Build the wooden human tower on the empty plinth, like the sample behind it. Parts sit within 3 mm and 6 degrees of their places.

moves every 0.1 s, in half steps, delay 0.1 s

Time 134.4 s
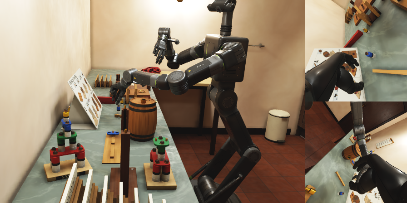C517 R510571698468593485513489401039t515520624i524573626m506574626r490540566l479539560e543580779 L449630666465593492535505406049t515485624i524421625m506421625r490460566l478461560e535582598

L509520587503506504500
L509514569503506504500
L507510546503504504500
L506504521
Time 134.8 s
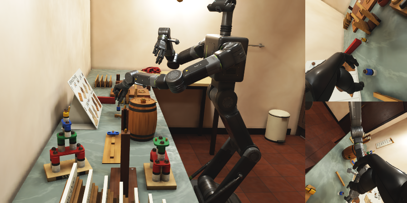C517 R510571698468593485513489401039t515520624i524573626m506574626r490540566l479539560e543580779 L451634684463593495530508405049t515485624i524421625m506421625r490460566l478461560e534583612

L504500506
hold
hold
hold
hold
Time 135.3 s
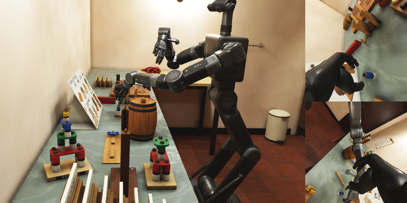C517 R510571698468593485513489401039t515520624i524573626m506574626r490540566l479539560e543580779 L451635686462592496530508405049t515485624i524421625m506421625r490460566l478461560e534584615

L504498495
hold
L503498495
hold
